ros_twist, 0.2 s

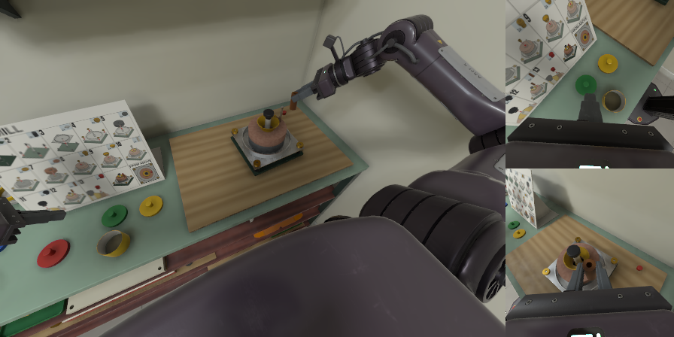R 526 -412 1113, 57 49 -66, 65 -76 0, 21. L 482 340 1017, 25 -43 -87, -87 -50 0, 0. Base. Head -27 54. Camera 119 -34 1438, 51 -27 -82, -46 -89 0

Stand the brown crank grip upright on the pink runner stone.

right_twist: {linear: {x: 0.048, y: 0.031, z: -0.003}, angular: {x: 0.15, y: -0.13, z: -0.18}}
right_gripper: {position: 0.000}
left_twist: {linear: {x: 0.000, y: 0.000, z: 0.000}, angular: {x: 0.00, y: 0.00, z: 0.00}}
left_gripper: {position: 0.000}
cmd_vel: {linear: {x: 0.000, y: 0.000}, angular: {z: 0.00}}
head: {pan: 0.00, tilt: 0.00}
